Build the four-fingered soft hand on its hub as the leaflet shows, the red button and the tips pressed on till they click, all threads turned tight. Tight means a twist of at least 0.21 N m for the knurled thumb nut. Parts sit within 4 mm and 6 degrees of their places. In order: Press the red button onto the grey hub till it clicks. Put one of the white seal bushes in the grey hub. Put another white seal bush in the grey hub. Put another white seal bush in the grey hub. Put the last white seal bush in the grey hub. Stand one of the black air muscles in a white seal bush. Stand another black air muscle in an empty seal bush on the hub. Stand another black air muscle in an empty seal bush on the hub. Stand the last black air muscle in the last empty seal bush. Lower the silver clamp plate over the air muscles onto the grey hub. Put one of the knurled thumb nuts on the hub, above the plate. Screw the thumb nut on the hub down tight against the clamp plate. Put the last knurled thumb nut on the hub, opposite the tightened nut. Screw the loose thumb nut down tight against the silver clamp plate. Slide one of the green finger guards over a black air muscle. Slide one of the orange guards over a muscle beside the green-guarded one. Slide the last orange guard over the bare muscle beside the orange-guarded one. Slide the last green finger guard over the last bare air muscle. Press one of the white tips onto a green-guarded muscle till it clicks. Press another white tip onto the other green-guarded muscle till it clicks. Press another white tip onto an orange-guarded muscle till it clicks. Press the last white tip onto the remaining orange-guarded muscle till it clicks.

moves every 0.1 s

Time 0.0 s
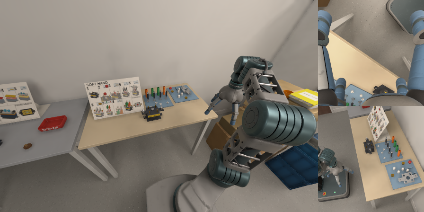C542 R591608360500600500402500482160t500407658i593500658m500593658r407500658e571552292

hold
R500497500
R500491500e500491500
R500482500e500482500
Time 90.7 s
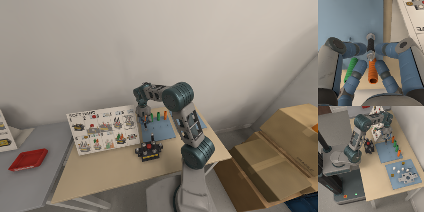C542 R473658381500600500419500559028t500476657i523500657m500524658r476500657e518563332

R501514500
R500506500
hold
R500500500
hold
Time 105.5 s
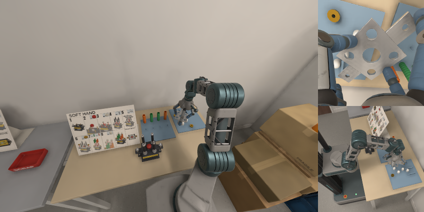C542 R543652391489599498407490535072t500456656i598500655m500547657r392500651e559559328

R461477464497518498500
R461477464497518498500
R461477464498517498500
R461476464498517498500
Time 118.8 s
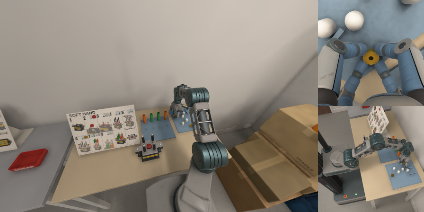C542 R537681419500600500403500477025t500478657i522500658m500522657r478500658e547582356

R500499500t500513494i481500490m500482490r519500490
R500494499i482500491m500482491r518500491
R500486499t500511495
R498474496e503489489
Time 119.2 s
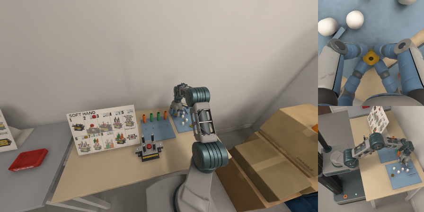C542 R537677419500600500403500478022t500479657i521500657m500521657r479500657e547580355

R496463491
R493457482500499500500
R489458473500498500500
R485463465499498500500
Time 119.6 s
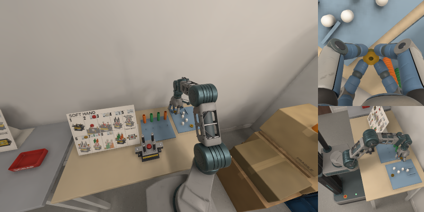C542 R534660410500600501403500476022t500479657i521500657m500521657r479500657e548571345

R483468460499498500500
R481473457499497500500
R480477454499497500500
R480481452499497500500
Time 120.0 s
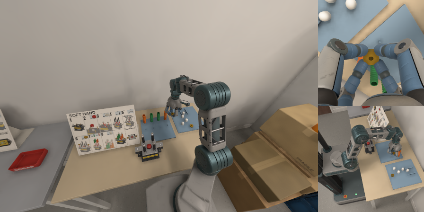C542 R526649392500600501404500472022t500479657i521500657m500521657r479500657e549560329

R480484452499497500500
R479485452499497500500
R479486451499497500500
R479487451499497500500
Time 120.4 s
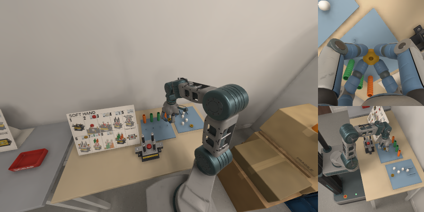C542 R517643371500600501405501468022t500479657i521500657m500521657r479500657e551554313

R478488451498497500500
R478491451498497500500
R478496450499496500500
R479506451499496500500
